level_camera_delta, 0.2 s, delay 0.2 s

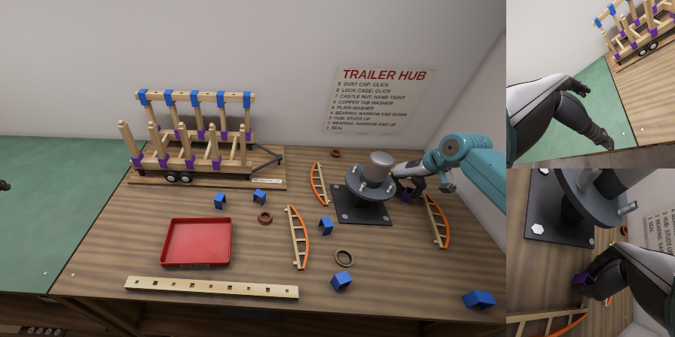R 471 529 454, 38 92 -4, -64 30 71, 18, tips 14 26 124, 21 58 126, 5 59 125. L -470 322 233, 0 100 0, 25 0 -97, 96, tips 15 12 123, 21 -106 124, 4 -106 125. Base. Head -14 44. Camera 563, 0 69 73, 100 0 0

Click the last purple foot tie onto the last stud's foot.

R500500500500500500485t503520494i499486495m500494497 L500500500 B500500500
